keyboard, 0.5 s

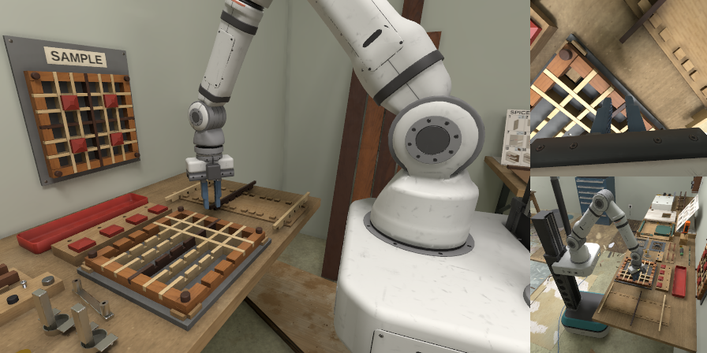R -136 292 663, 0 100 0, 91 0 41, 19. Base. Camera 361, 0 31 95, 100 -1 0

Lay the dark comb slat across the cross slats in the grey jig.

> d3 w54 e20
